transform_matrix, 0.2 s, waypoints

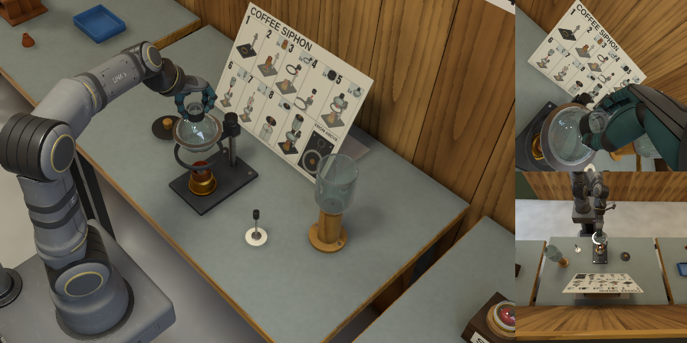R 451 158 271, 0 0 -100, 99 -16 0, 32, tips 13 16 104, 18 61 105, 3 61 105. Base. Camera -95 -635 1178, 44 48 -76, 74 -68 0
matrix: 0.156 0.988 -0.001 0.451 0.988 -0.156 -0.001 0.158 -0.001 -0.001 -1.000 0.271; gripper: 0.032; thumb: 0.013 0.016 0.104; index: 0.018 0.061 0.105; middle: 0.003 0.061 0.105
base: 0.000 0.000 0.000

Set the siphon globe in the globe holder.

matrix: 0.156 0.988 -0.001 0.450 0.988 -0.156 -0.001 0.161 -0.001 -0.001 -1.000 0.243; gripper: 0.017; thumb: 0.014 0.030 0.102; index: 0.017 0.051 0.103; middle: 0.004 0.056 0.104
